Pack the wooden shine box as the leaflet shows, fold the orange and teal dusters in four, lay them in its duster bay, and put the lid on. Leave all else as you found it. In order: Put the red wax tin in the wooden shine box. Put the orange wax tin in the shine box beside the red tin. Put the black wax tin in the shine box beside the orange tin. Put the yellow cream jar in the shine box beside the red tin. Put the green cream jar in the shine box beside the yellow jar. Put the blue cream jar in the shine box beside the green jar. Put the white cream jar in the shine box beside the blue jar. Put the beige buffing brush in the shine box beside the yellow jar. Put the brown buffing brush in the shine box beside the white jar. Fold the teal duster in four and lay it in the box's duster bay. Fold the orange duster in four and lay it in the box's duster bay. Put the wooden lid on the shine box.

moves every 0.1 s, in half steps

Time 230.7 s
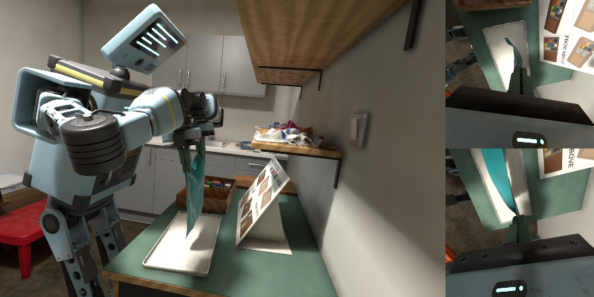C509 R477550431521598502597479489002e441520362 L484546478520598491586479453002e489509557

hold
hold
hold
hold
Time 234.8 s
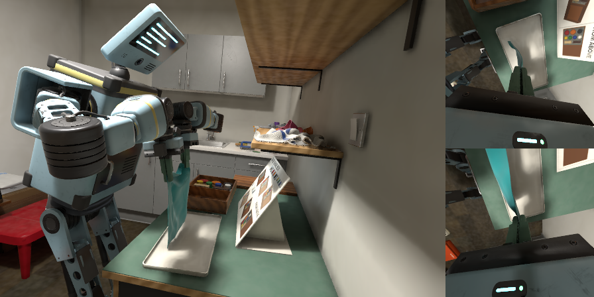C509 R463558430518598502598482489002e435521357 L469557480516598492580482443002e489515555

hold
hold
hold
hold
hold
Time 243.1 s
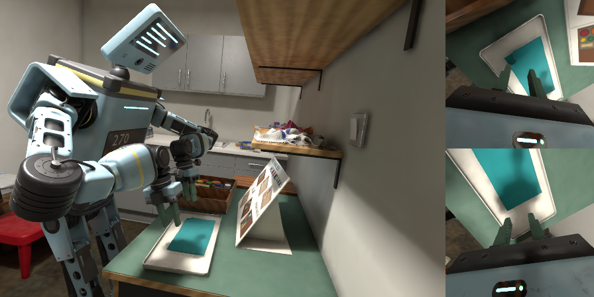C509 R468592425528596499590474464039e423541355 L477591484526596489564474428038e482537565

R509470485511522517500 L509474498509522514500
R507472486509520514500 L509478498507518512500
R505480491506516511500 L506482498505514509500
R503488495505510506500 L504486499505510506500
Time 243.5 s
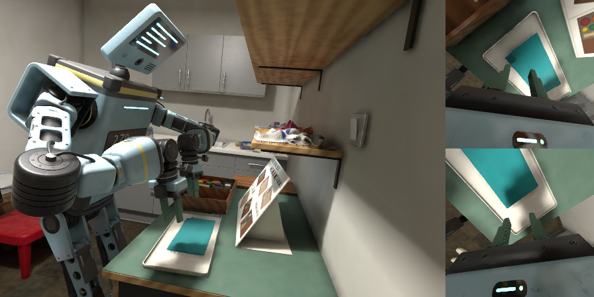C509 R469586423519598502586484451039e423538354 L478586484517598491556483419038e484532565

R503494497503506503500
L500498500
hold
hold
hold
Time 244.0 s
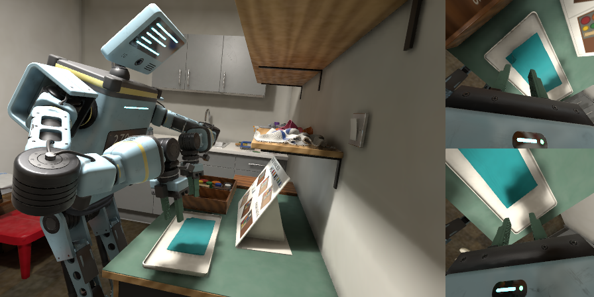C509 R470586423518598502585485449039e424538354 L478586484516598492555484418038e484531564

R502496499507496499500 L502502499
R503492497514494499500 L502506496500498503494
R505488493522492495500 L504510492502498506500e504498492
R506484492529488494500 L506512492502498506491
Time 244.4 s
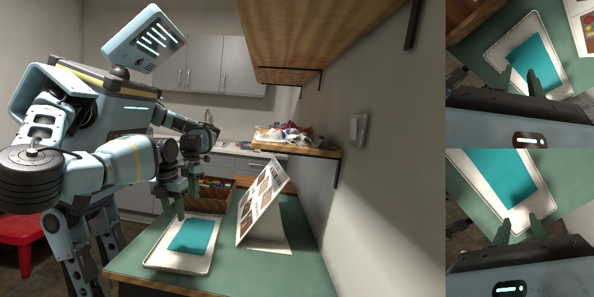C509 R470584422520597515587489452039e419536351 L479587483514599493556486419027e484531563

R508480494533488493500 L506512492504496505500
R508480494533488493500 L504514492504496505495
R508482494532488492500 L504514492502498506500
R509480492532488492500 L505514493502498506495
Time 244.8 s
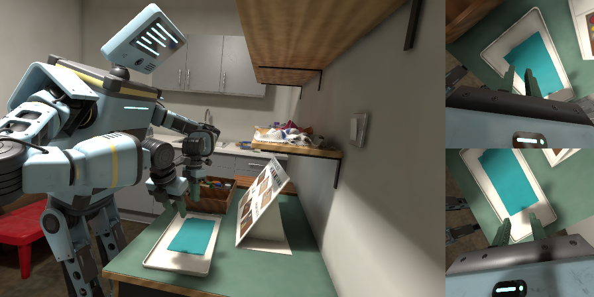C509 R472580421523589539591495458039e407532345 L480590481510599495559490420017e485533561

R508478491533488493500 L506514492502496506500
R508478491533488493500 L505514491502496506495
R508480491532488494500e470484489 L505514491502498506500
R508478491531488493500 L505512491501498504497
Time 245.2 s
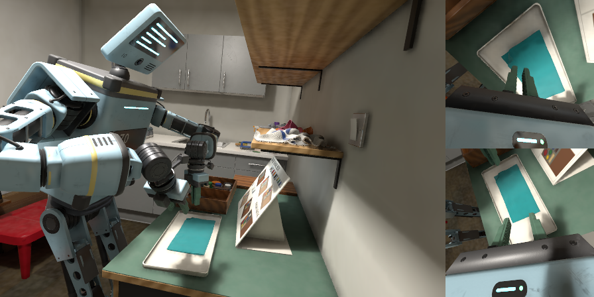C509 R474575419522576561594500466039e399529342 L481593479506600497561494421008e485534558

R508478491532488492500 L506512492501496504500
R505478491533488493500 L505514493502496506500
R504480492533488493500 L504512492504498505500
R505480493533488493500 L504512492504498505492
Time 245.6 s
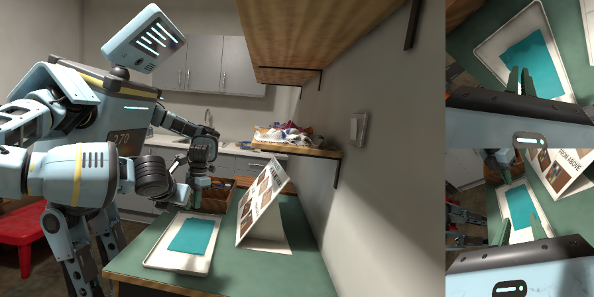C509 R475571417520557579597502475039e395529341 L482596477502600499563498422001e485535555

R505478491532488494500 L503520495501498504500
R507476489531488493500 L503526495500498503500
R505474488532488492500 L503532497501498502500
R505474488533488493500 L500534500
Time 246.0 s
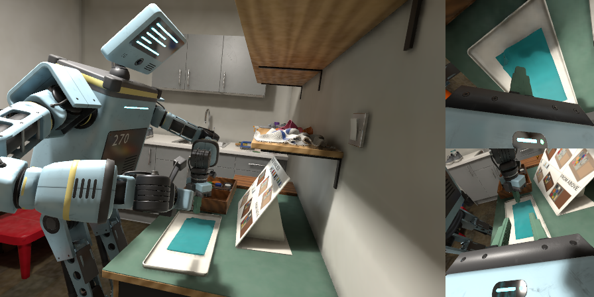C509 R476565414515536592599502484039e395533342 L483602477500600500564500423000e484538553

R505476488529490494500 L500534500
R504480489526492494500 L500530500
R504484492519492495500 L500522500
R502492496513494497500 L500516500
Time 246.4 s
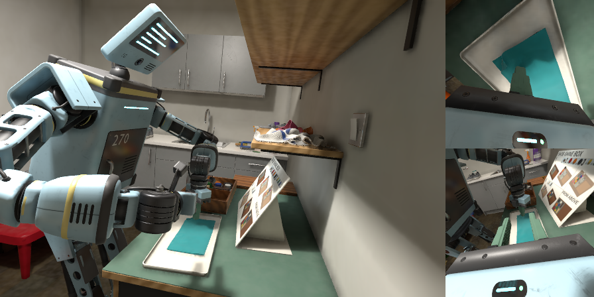C509 R477561412510519598600500490039e397538344 L483608476500600500564500423000e483541553

L500508500
R499500498
hold
hold
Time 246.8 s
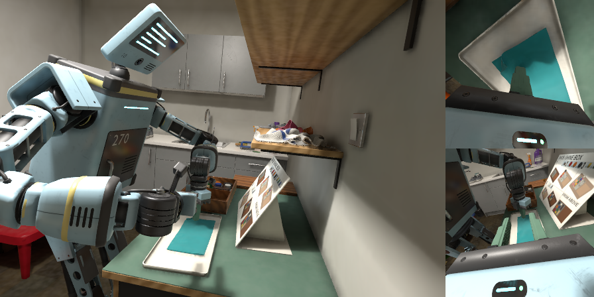C509 R477561412510518598600500490039e397539345 L483608477500600500564500423000e482542553

L500506500
L498512501
L492512509
L487508516
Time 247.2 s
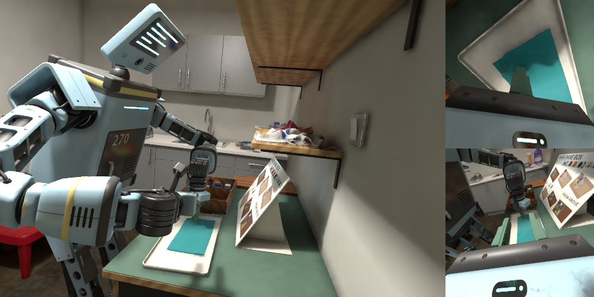C509 R477561412509518598600500490039e397539345 L482610478500600500564500423000e482543554

L483506520
L479502522
L479500522e499496521
L481500521
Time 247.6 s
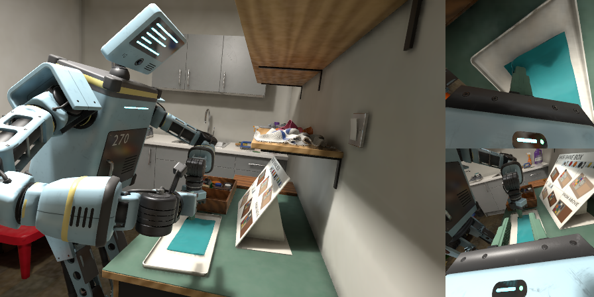C509 R477561412509518598600500490039e397539345 L478611482500600500564500423000e481543558

L481500521
L479498522
L481496521
L483490520
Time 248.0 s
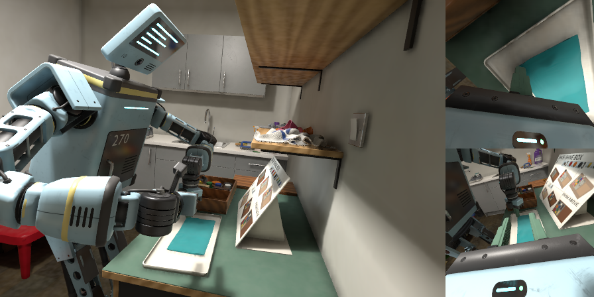C509 R477561412509518598600500490039e397539345 L474610487500600500564500423000e480543562

L484486516500502500500
L488480510500504500510
L494476502500508500509
L501474494500512500513
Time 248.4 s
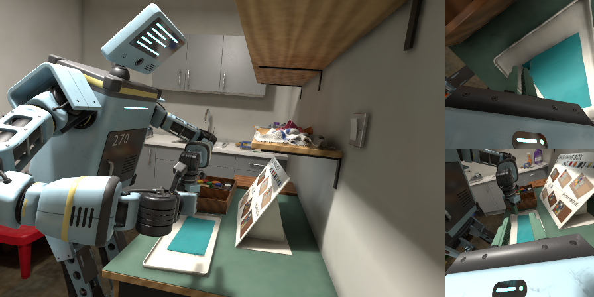C509 R477561412509518598600500490039e397539345 L471606489500600500561500420008e481541565

L502474490500512500500
L505472491500512500505
L505472491501514502500
L505474491500514500506
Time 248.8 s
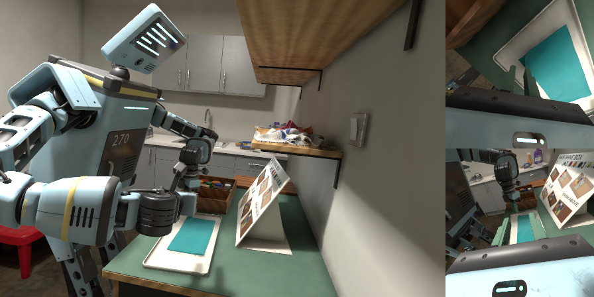C509 R477561412509518598600500490039e397539345 L472600486500600500552500415024e482538563

L502474490500512500500
L502474490500512500504
L504474492500512500500e511478491
L505478493500510500500
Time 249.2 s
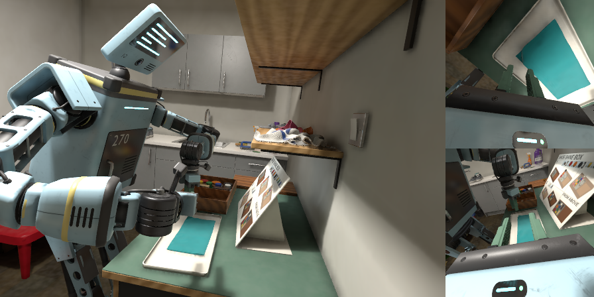C509 R477561412509518598600500490039e397539345 L473594485501600500545500411028e484534561

L503484495500508500500
L502490496
hold
L500498500500500500503
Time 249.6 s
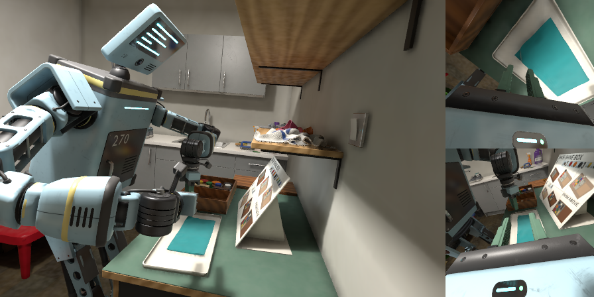C509 R477561412509518598600500490039e397539345 L473592484501600500542500409028e485533560

hold
L500500500
hold
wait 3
L503506497500498500494
